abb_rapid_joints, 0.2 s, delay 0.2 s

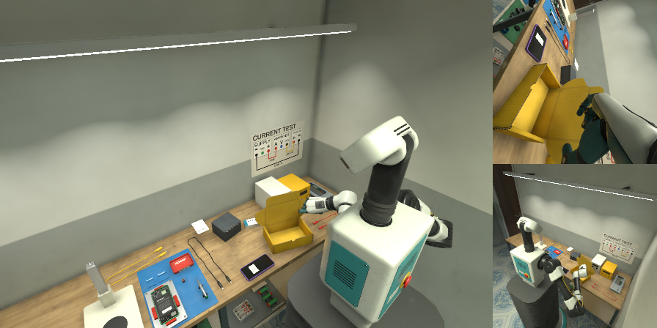R joints -29 49 135 24 -38 -29, 392 -298 181, 59 -27 -76, 54 83 12, 35, tips 16 11 116, 16 79 111, 6 43 74, -10 40 66, -21 39 60. Torso joints 426. Base. Camera -181 488 999, 70 -52 -50, -61 -79 -4
MoveAbsJ [-28.7,48.9,134.6,24.3,-37.6,-28.7], vmax, fine, tool0;
g_MoveTo 35.1;
Set_thumb [16.2,11.3,116.4];
Set_index [15.8,79.3,111.1];
Set_middle [6.0,43.5,74.3];
Set_ring [-9.8,40.2,66.3];
Set_little [-21.5,38.6,59.9];
Set_torso [425.6];
Set_base [0.0,0.0,0.0];

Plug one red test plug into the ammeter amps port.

MoveAbsJ [-15.3,46.9,121.9,55.7,-52.9,-53.3], vmax, fine, tool0;
g_MoveTo 22.8;
Set_thumb [16.4,20.8,106.7];
Set_index [16.3,71.7,107.2];
Set_middle [6.0,43.5,74.2];
Set_ring [-9.8,40.3,66.2];
Set_little [-21.3,38.6,59.8];
Set_base [0.0,-0.1,0.0];
